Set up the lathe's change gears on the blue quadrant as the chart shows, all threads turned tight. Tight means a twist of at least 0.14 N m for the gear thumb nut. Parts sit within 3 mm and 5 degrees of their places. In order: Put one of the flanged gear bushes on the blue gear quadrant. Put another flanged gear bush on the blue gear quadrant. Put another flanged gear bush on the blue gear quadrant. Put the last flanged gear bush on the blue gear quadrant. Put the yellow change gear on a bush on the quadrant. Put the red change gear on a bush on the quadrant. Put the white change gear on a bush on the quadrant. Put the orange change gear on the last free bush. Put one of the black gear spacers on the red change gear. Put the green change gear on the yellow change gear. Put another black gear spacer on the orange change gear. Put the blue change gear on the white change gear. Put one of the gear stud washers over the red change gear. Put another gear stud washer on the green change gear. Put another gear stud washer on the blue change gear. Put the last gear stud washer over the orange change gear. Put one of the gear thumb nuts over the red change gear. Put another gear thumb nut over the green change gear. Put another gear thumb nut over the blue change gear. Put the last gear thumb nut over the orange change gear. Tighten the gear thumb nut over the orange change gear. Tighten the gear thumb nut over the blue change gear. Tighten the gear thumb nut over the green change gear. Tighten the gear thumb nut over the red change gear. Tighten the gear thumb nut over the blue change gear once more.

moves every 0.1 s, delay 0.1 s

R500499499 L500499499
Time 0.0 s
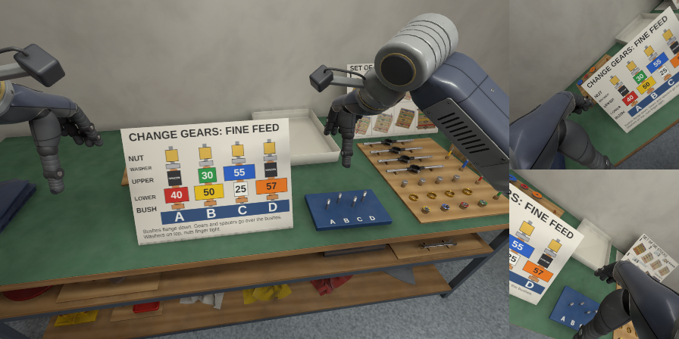C539 R543567359500600500495500600096t515488623i521606624m504606625r487607622l472604602e603556298 L430554328500600500505500400096t515512623i521394624m504394625r488393622l472396602e379548266 E498539

R500497499 L500497499
R500492499e500493500 L501492499e500493501
R500485498e500485500 L501485498e500485500
R501479498e499480501 L501478498e501480502
R501475498e498479501 L500475498e501478502
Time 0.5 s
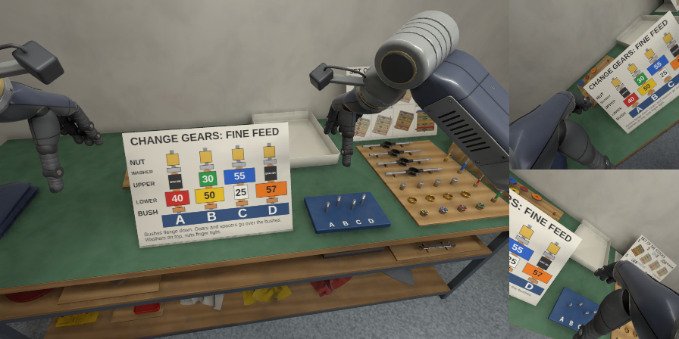C539 R543566359500600500495500600096t515488623i521606624m504606625r487607622l472604602e603556298 L430553328500600500505500400096t515512623i521394624m504394625r488393622l472396602e379549266 E498539

R500477499e499479501 L500477499e501479502
R500479499e499479501 L500479499e500479501
R500478499e499479501 L500478499e500478501
R501477499e499478501 L500477499e500478501
R501478499e500479500 L501478499e500478501
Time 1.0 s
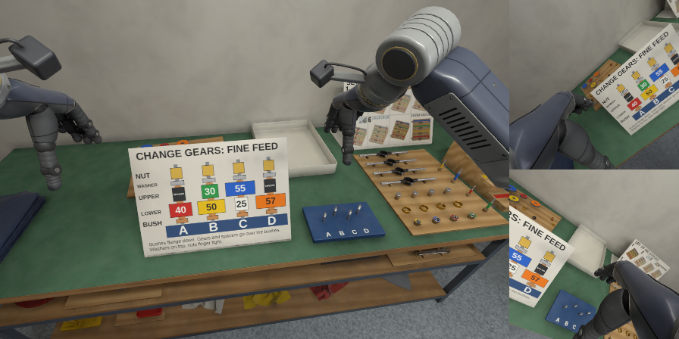C539 R543565359500600500495500600096t515488623i521606624m504606625r487607622l472604602e603556299 L430552328500600500505500400096t515512623i521394624m504394625r488393622l472396602e379548266 E498539

R501477499e500478500 L501477498e500478501
R500477498e500478500 L501477498e500478501
R500480498e500480500 L500480499e500480500
R500487499e501485499 L500487499e499485499
hold
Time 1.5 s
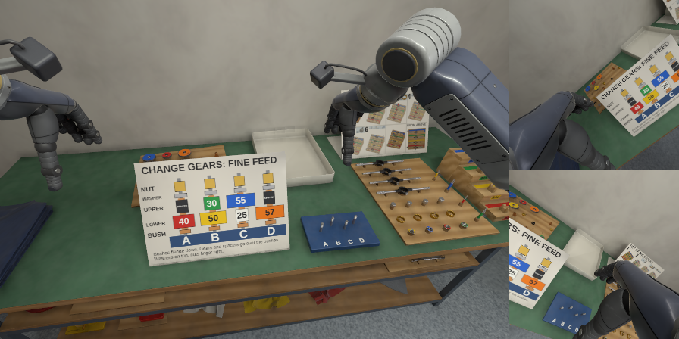C539 R543565359500600500495500600096t515488623i521606624m504606625r487607622l472604602e603556299 L430552328500600500505500400096t515512623i521394624m504394625r488393622l472396602e379548266 E498539

hold
hold
hold
hold
hold
Le504509511
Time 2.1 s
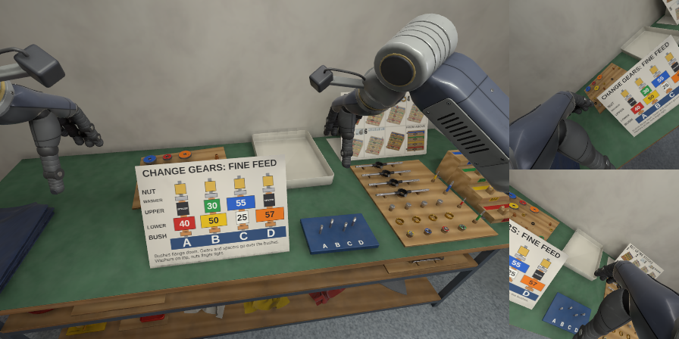C539 R543567359500600500495500600096t515488623i521606624m504606625r487607622l472604602e603556298 L430554328500600500505500400096t515512623i521394624m504394625r488393622l472396602e379548266 E498539

Le508519521
Le511522525
hold
Le504504507
hold
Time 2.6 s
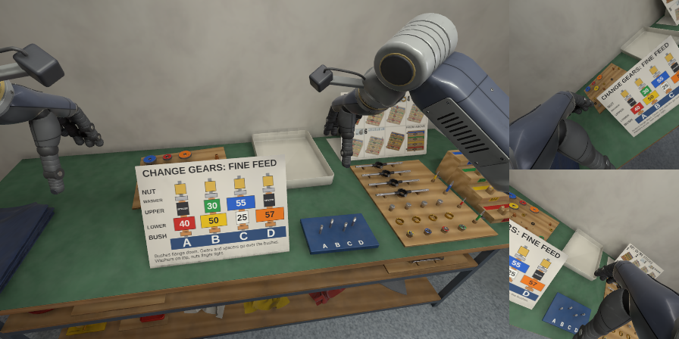C539 R543567359500600500495500600096t515488623i521606624m504606625r487607622l472604602e603556298 L430554328500600500505500400096t515512623i521394624m504394625r488393622l472396602e382556273 E498539

hold
hold
hold
B503502500
B511507500
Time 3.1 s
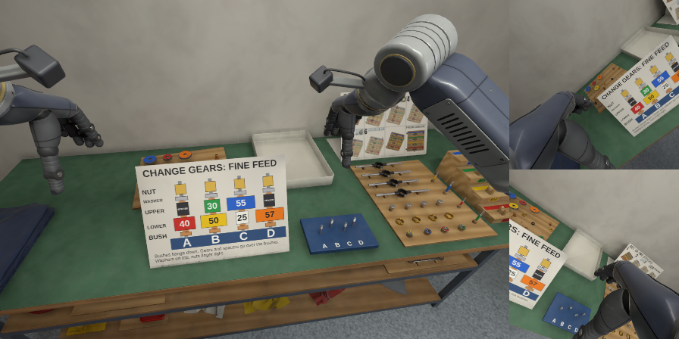C539 R543567359500600500495500600096t515488623i521606624m504606625r487607622l472604602e603556298 L430554328500600500505500400096t515512623i521394624m504394625r488393622l472396602e382556274 E498539

B521514500
B531521501
B539526501
B545530501
B548532500
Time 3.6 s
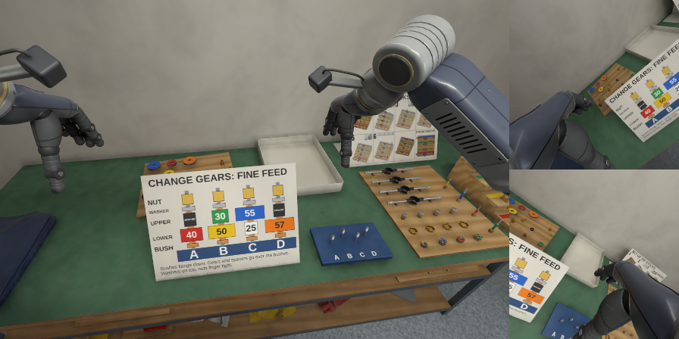C539 R543567360500600500495500600096t515488623i521606624m504606625r487607622l472604602e602556300 L430554329500600500505500400096t515512623i521394624m504394625r488393622l472396602e381556275 E498539

B549532500
B547531501
R502498496 B543529501
B537524501
B529519500
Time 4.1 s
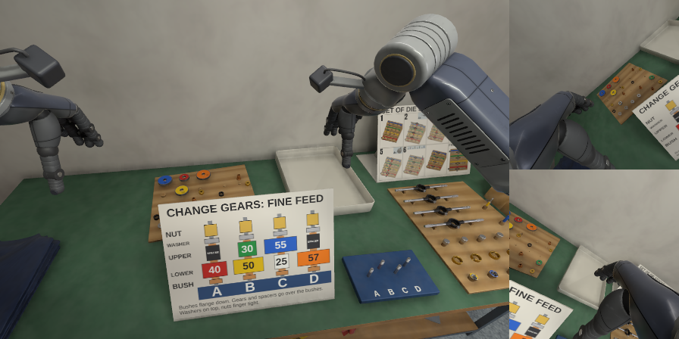C539 R544567359500600500495500600096t515488623i521606624m504606625r487607622l472604602e604556297 L430554328500600500505500400096t515512623i521394624m504394625r488393622l472396602e382556273 E498539

B520513500
B509506500
hold
hold
hold
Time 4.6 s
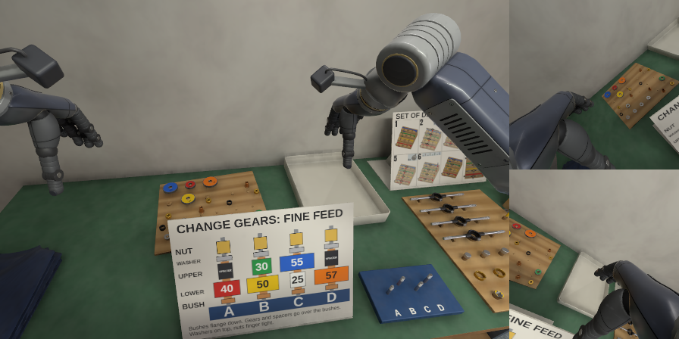C539 R544567358501600500495500600096t515488623i521606624m504606625r487607622l472604602e604555297 L430554327500600500505500400096t515512623i521394624m504394625r488393622l472396602e383556273 E498539

hold
hold
hold
hold
hold
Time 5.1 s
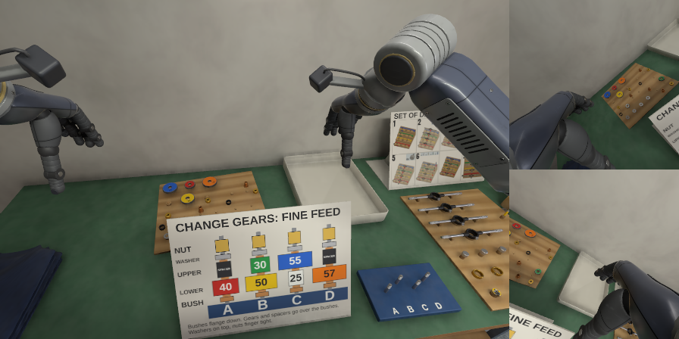C539 R543567359500600500495500600096t515488623i521606624m504606625r487607622l472604602e603556298 L430554328500600500505500400096t515512623i521394624m504394625r488393622l472396602e382556274 E498539

hold
hold
R500496500e499497501 L500496500e501497502
R500489500e499489501 L500489500e501489501
R500481499e499481501 L500481499e500481500
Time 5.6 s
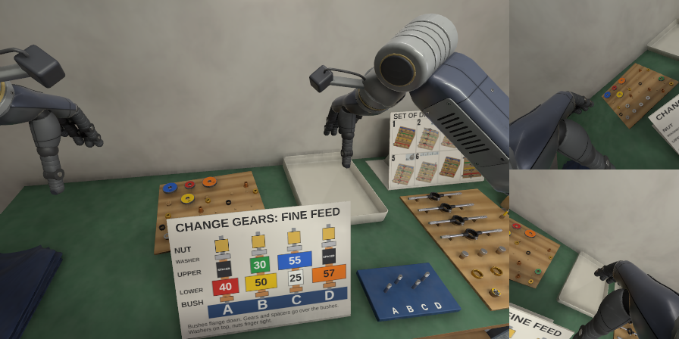C539 R543567359500600500495500600096t515488623i521606624m504606625r487607622l472604602e603556298 L430554328500600500505500400096t515512623i521394624m504394625r488393622l472396602e382556274 E498539

R500475498e499477501 L500475498e500476501
R500472497e498475501 L501472497e500474502
R501474498e499476501 L501474498e501476502
R501478499e500478500 L500478499e500479501
R500485500e500483500 L500485499e500484500
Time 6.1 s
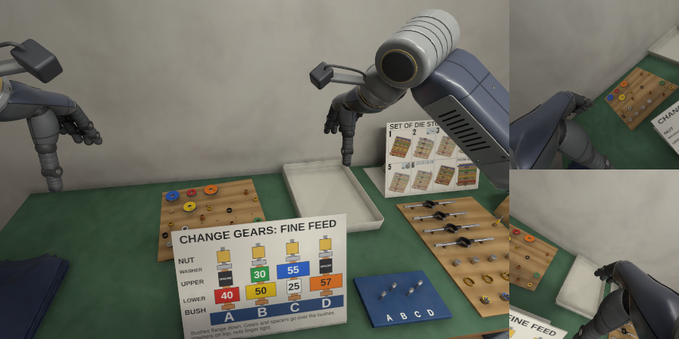C539 R543565359500600500495500600096t515488623i521606624m504606625r487607622l472604602e603555299 L430553328500600500505500400096t515512623i521394624m504394625r488393622l472396602e382555275 E498539

R500494499 Le499494499
hold
L500499499
hold
hold
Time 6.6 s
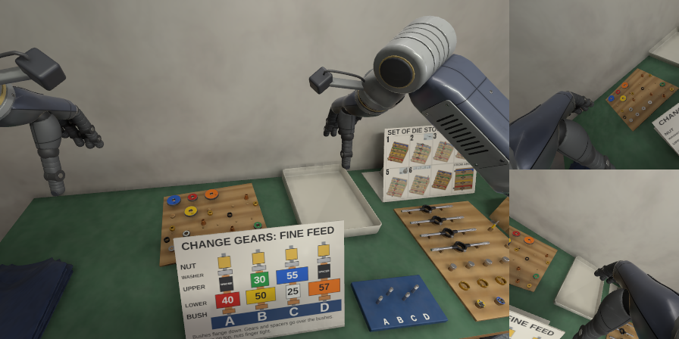C539 R543567359500600500495500600096t515488623i521606624m504606625r487607622l472604602e603556298 L430554328500600500505500400096t515512623i521394624m504394625r488393622l472396602e382557274 E498539

hold
B501500494
B503500483
B506501470
B508501458
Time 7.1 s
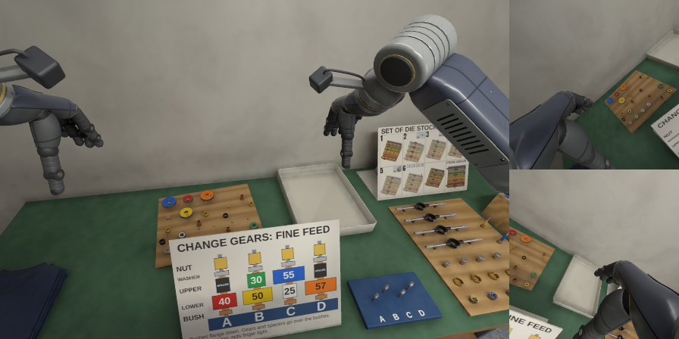C539 R543567359500600500495500600096t515488623i521606624m504606625r487607622l472604602e603556300 L430554328500600500505500400096t515512623i521394624m504394625r488393622l472396602e382557273 E498539

B510500448
B511500440
B512500433
B513500427
B514500424
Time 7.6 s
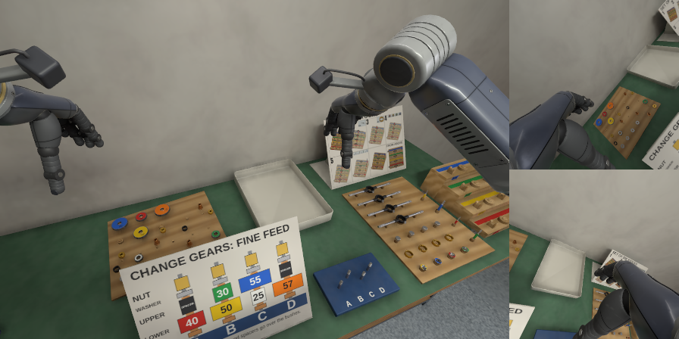C539 R543567359500600500495500600096t515488623i521606624m504606625r487607622l472604602e601556300 L430554328500600500505500400096t515512623i521394624m504394625r488393622l472396602e381557270 E498539

B514501424
B513501425
B513500428
B512500434
B511500442
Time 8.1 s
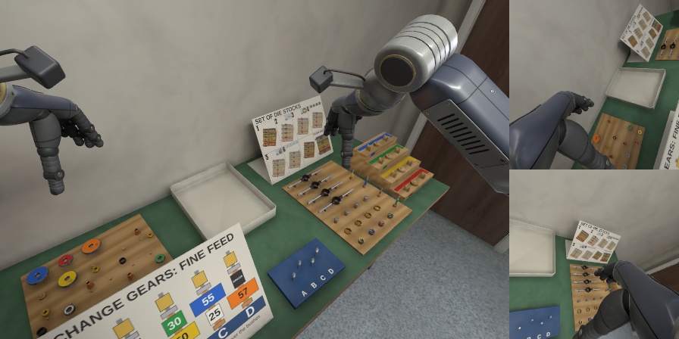C539 R543567359500600500495500600096t515488623i521606624m504606625r487607622l472604602e602556300 L430554328500600500505500400096t515512623i521394624m504394625r488393622l472396602e381556270 E498539

B509501450
B507501460
B505500472
B503500485
hold
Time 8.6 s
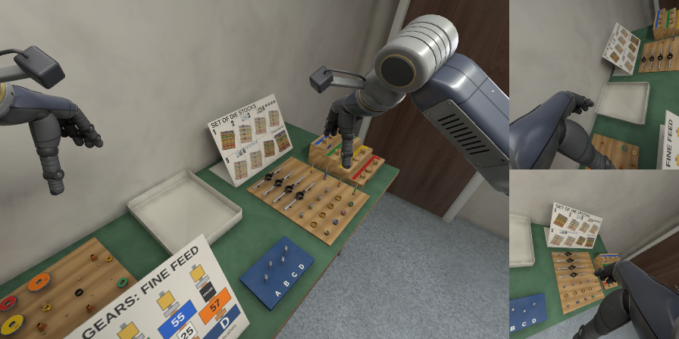C539 R543567359500600500495500600096t515488623i521606624m504606625r487607622l472604602e603556298 L430554328500600500505500400096t515512623i521394624m504394625r488393622l472396602e381556273 E498539

hold
hold
hold
hold
hold
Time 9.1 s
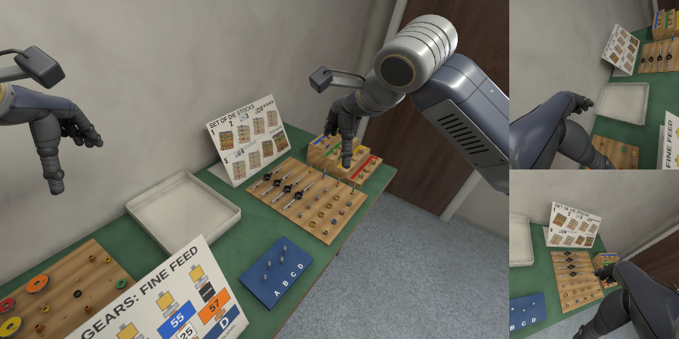C539 R543567359500600500495500600096t515488623i521606624m504606625r487607622l472604602e603556298 L430554328500600500505500400096t515512623i521394624m504394625r488393622l472396602e382556274 E498539

E507504
E530519
E560538
E584553
E589556
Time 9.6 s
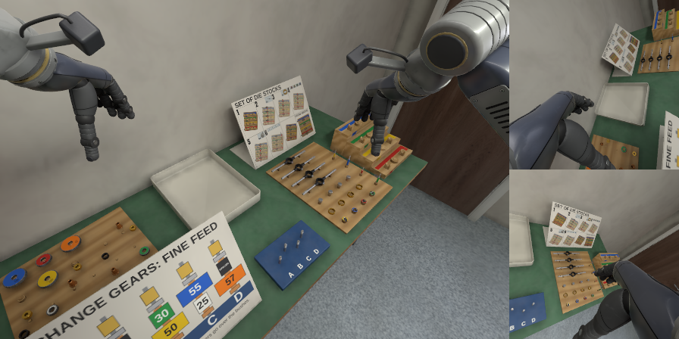C544 R563565352500600500510500599096t515488623i521606624m504606625r487607622l472604602e613554283 L446552339500600500489500401096t515512623i521394624m504394625r488393622l472396602e390555293 E506545

E572545
hold
hold
hold
hold
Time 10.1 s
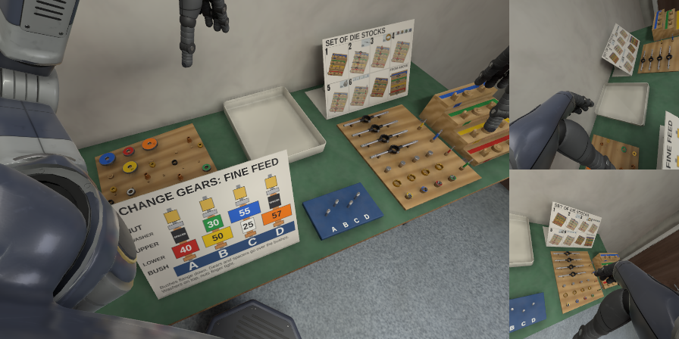C555 R596562332500600500539500592096t515488623i521606624m504606625r487607622l472604602e623550252 L480549354500600500461500408096t515512623i521394624m504394625r488393622l472396602e414551326 E523555

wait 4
Li498500500m500512501r500507501l500501501
Li496500500m500543488r500533498l501518507
Li495500500m501558464r501561474l505549500
Lm502541455r502553453l507561474
Li498500500m502517467r499527453l505541454
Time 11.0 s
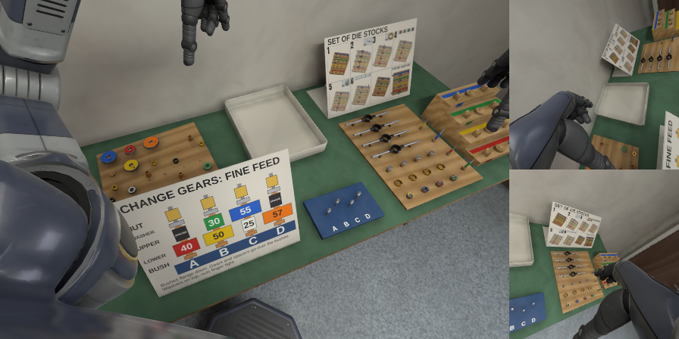C555 R596562332500600500540500592096t515488623i521606624m504606625r487607622l472604602e623550251 L481549354500600500460500408080t515512623i517394624m505439611r490433616l474420609e414551327 E524556

Lm501504487r500506474l502514463
Lm500502493r501501493l500499483
Lr501500497l500499494
R501500496 L498501499t500493501i500507501m500500497r501500496l501500496
R505500492 L494506500t500488502i500511502e489500492
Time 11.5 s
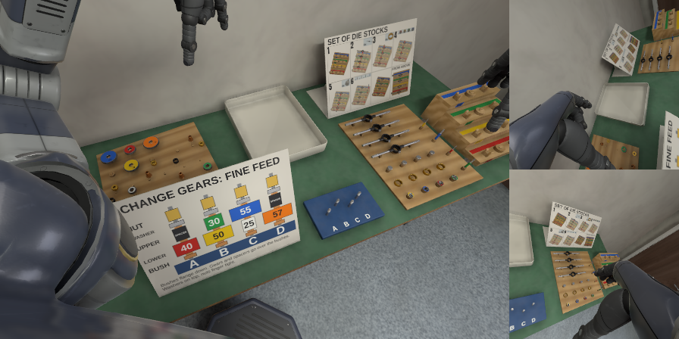C555 R596562332500600500540500592096t515488623i521606624m504606625r487607622l472604602e623550251 L481549354500600500460500408072t515512623i515394624m506457575r490460570l478461562e414551327 E524556

R510501485 L487512501t500487501i500513501r500500498
R516501477 L480519502t500488500i500513500
R520502471 L476524504t500490500i500511500
R523503468 L473527505t500489500i500512500
R525503466e506510465 L472528505t500488500i500512500
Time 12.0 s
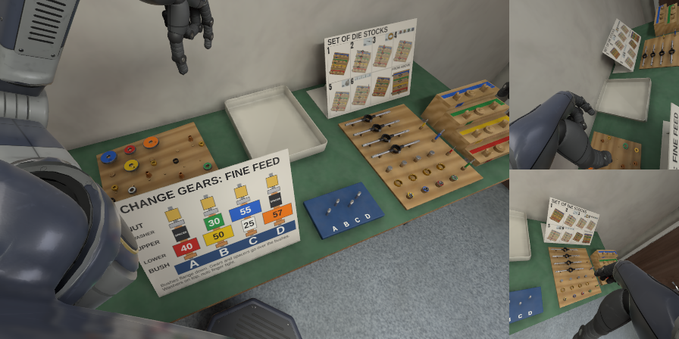C555 R603563323500600500540500592096t515488623i521606624m504606625r487607622l472604602e626554242 L473557356500600500460500408044t515494625i515414625m506456574r490460566l479461560e406559320 E524556

R525503466 L473529505t500490500i500512500
R525503466 L473528505t500491500i500511500
R525503467 L472529505t500491500i500505500
R525503467 L472528505t500499499i500504499
R525502467 L472528505t501486496i502517495m500500498r500499498l500499498
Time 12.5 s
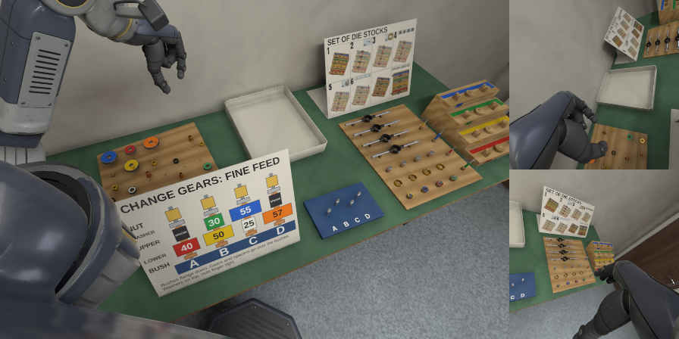C555 R617565306500600500540500592096t515488623i521606624m504606625r487607622l472604602e628562224 L458573360500600500460500408020t515478625i515431626m506456574r490460566l479461559e400576307 E524556

R524502467e495510470 L472528505t500498500i500502500m501500500r500499500l500499500e496523474
R523503468e494509471 L472529505t501488498i501509498m500500499r500500499l500500499e497521475
R520502472 L472529506t499504501i498492502m500500501r500500501l500501501
R515501479 L472528506t500503501
R508501488 L472528506t499505502l500500501
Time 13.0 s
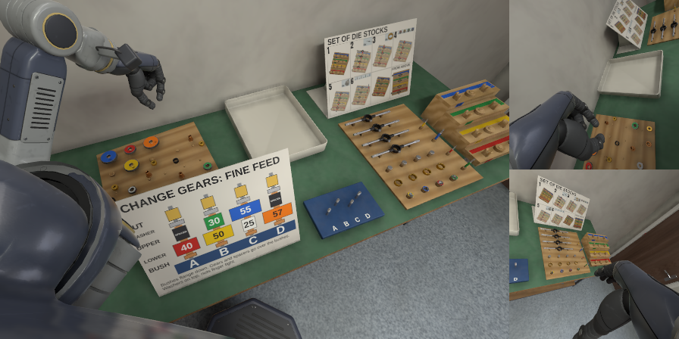C555 R630566289500600500540500592096t515488623i521606624m504606625r487607622l472604602e625567208 L443589364500600500460500408005t516468623i516440624m506456573r490460565l479461559e398589294 E524556

R503501495 L472529506t500502501
L472529506i500499500
L472529505e504512483
L472528505e503509485
L472528505
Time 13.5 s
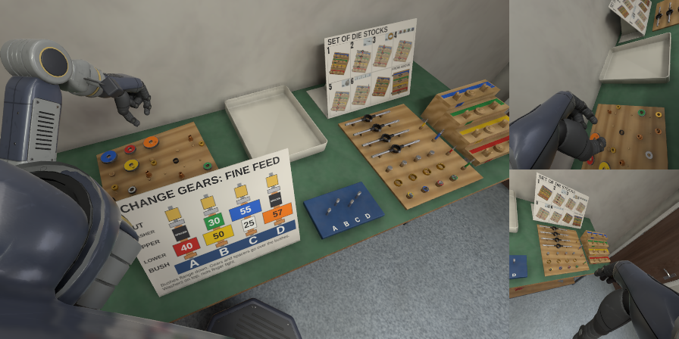C555 R632566286500600500540500592096t515488623i521606624m504606625r487607622l472604602e624569206 L427605367500600500460500408014t515474625i515433625m507456574r490460566l478461560e401598283 E524556

L472528505
L473528505
L477524505
L482518503
L489510501
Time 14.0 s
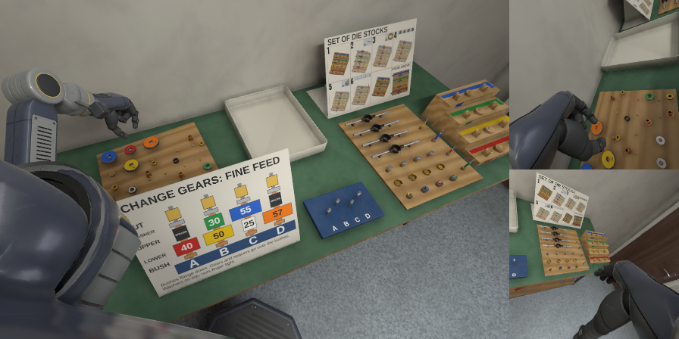C555 R632566286500600500540500592096t515488623i521606624m504606625r487607622l472604602e625569206 L413620370500600500460500408014t515474625i515433625m507456574r490460566l478461560e403602279 E524556

R500499498 L495503500
L499500499
hold
hold
hold
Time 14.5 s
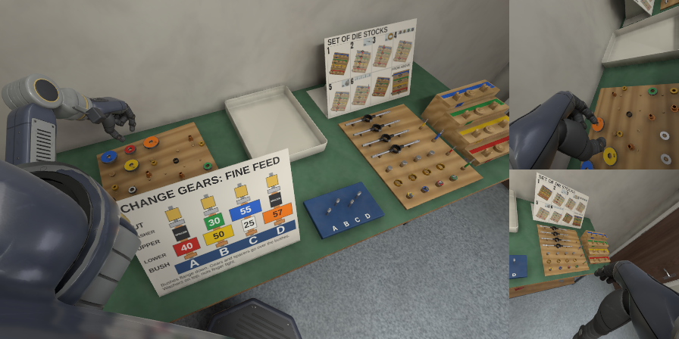C555 R632566286500600500540500592096t515488623i521606624m504606625r487607622l472604602e624569206 L410623371500600500460500408014t515474625i515433625m507456574r490460566l478461560e404603279 E524556

hold
R499499498 L500499498
hold
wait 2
Le493494497
L500499500e483483492
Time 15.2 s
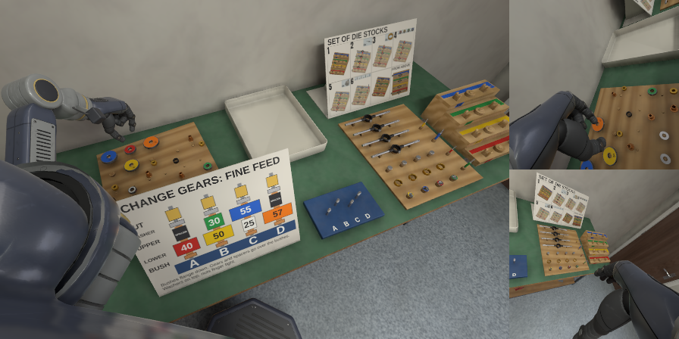C555 R632566286500600500540500592096t515488623i521606624m504606625r487607622l472604602e624569206 L410623371500600500460500408014t515474625i515433625m507456574r490460566l478461560e404603278 E524556

Le477474489
Le476469488
Le477467489
R500500498 Le478464491
Le481463494
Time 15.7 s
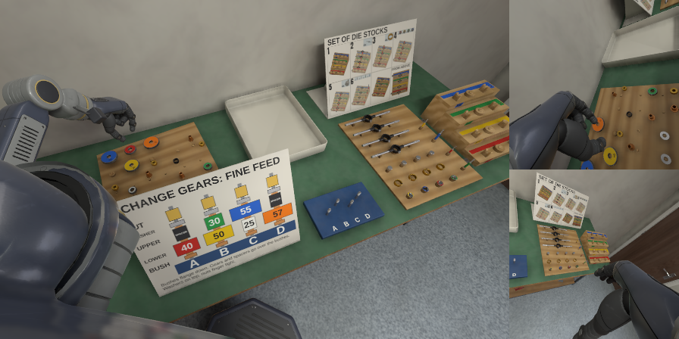C555 R632566286500600500540500592096t515488623i521606624m504606625r487607622l472604602e625569206 L410623371500600500460500408014t515474625i515433625m507456574r490460566l478461560e393589273 E524556

Le483460496
Le486460498
L499499498e489460500
Le492460504
Le495459506
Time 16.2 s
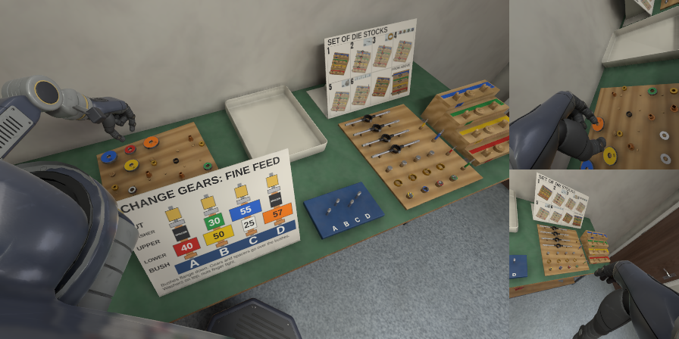C555 R632566286500600500540500592096t515488623i521606624m504606625r487607622l472604602e625569206 L410623371500600500461500408014t515474625i515433625m507456574r490460566l478461560e384568272 E524556

Le497460506
hold
hold
L500499499
hold
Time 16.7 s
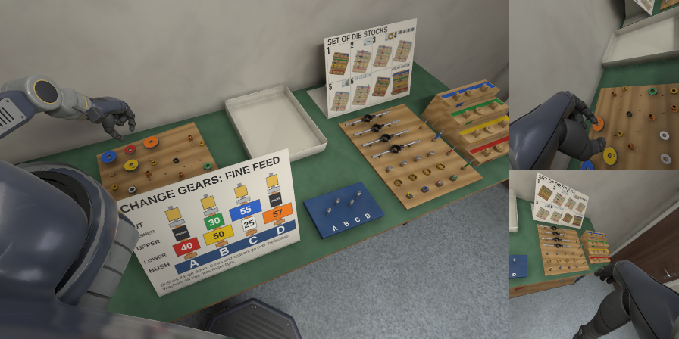C555 R632566286500600500540500592096t515488623i521606624m504606625r487607622l472604602e624569206 L410623371500600500460500408014t515474625i515433625m507456574r490460566l478461560e382553274 E524556

hold
L503503499500504500500e500502502
L507508499500509500500e501510505
L511515498500512500500e502518507
L515521498501514500500e503520509
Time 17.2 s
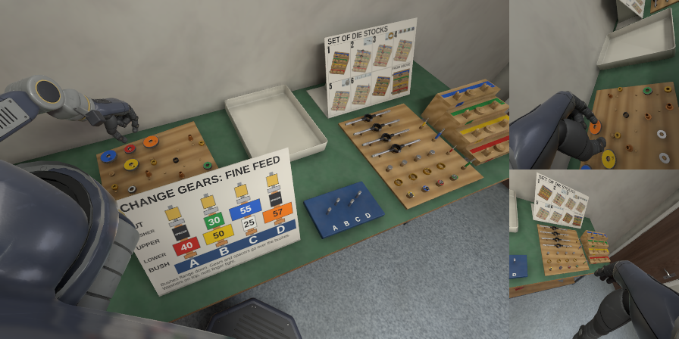C555 R632566286500600500540500592096t515488623i521606624m504606625r487607622l472604602e625569206 L412625371500600500453500412014t515474625i515433625m507456574r490460566l478461560e383555275 E524556

L519527497501515500500
L522529497500516500500
L524531497500516500500
L524532498500517500500
L523532497500517500500e510521517
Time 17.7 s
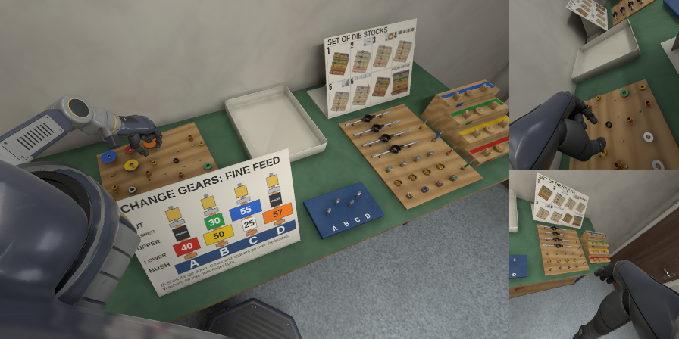C555 R632566286500600500540500592096t515488623i521606624m504606625r487607622l472604602e625569206 L424641370500600500429500430014t515474625i515433625m507456574r490460566l478461560e385568280 E524556

L523531497500516500500
L521528497500514500500
L518524498500513500500
L513517498500511500500
L509511498501509500500
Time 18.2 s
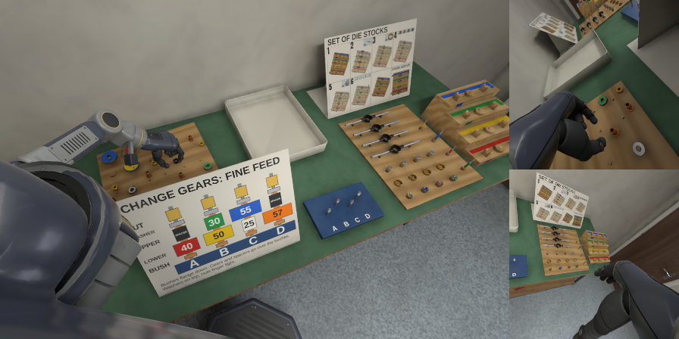C555 R632566286500600500540500592096t515488623i521606624m504606625r487607622l472604602e624569206 L435657369500600500412500452014t515474625i515433625m507456574r490460566l478461560e391580289 E524556

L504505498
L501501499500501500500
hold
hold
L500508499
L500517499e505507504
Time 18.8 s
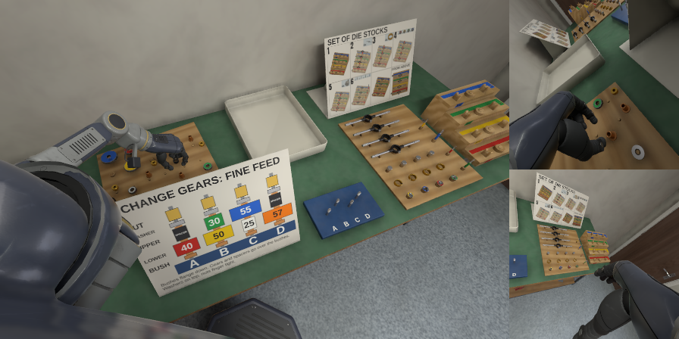C555 R632566286500600500540500592096t515488623i521606624m504606625r487607622l472604602e624569206 L437659369500600500410500457014t515474625i515433625m507456574r490460566l478461560e393582291 E524556

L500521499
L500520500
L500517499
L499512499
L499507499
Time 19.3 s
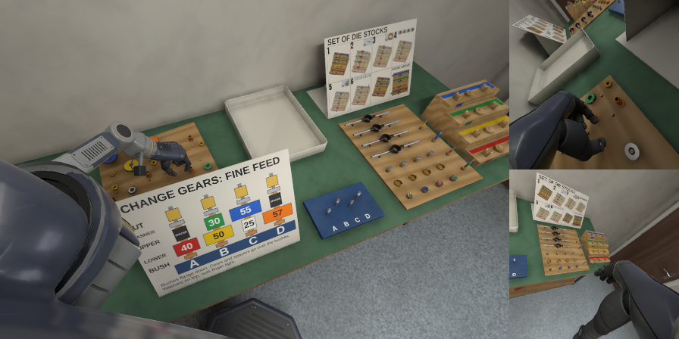C555 R632566286500600500540500592096t515488623i521606624m504606625r487607622l472604602e624569206 L437669369500600500410500457014t515474625i515433625m507456574r490460566l478461560e397587292 E524556

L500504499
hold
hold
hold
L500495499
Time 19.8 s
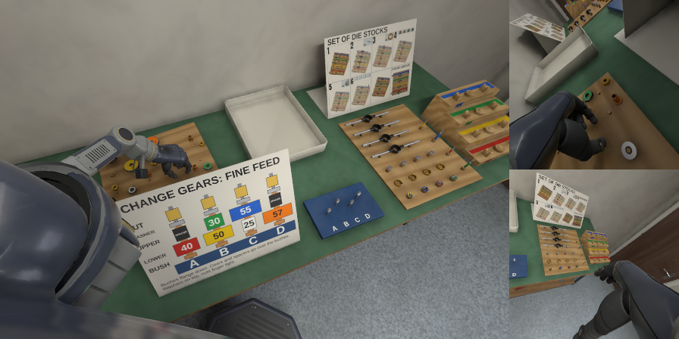C555 R632566286500600500540500592096t515488623i521606624m504606625r487607622l472604602e624569206 L437672369500600500410500457014t515474625i515433625m507456574r490460566l478461560e398589292 E524556

L500489499
L499482499
L499476499e491485500
L499475499e491483500
L500478499
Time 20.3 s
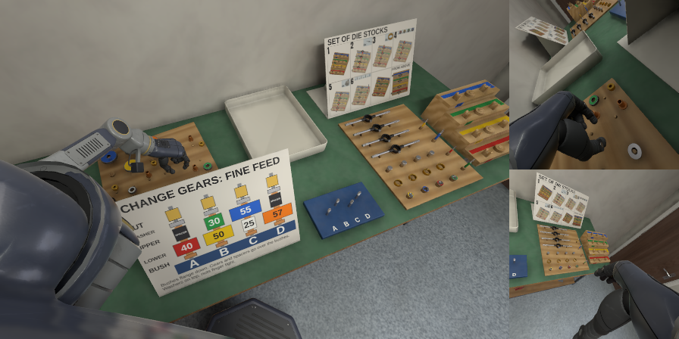C555 R632566286500600500540500592096t515488623i521606624m504606625r487607622l472604602e624569206 L436663369500600500410500457014t515474625i515433625m507456574r490460566l478461560e395585292 E524556

L500491499
L500505499
hold
L500502499
hold
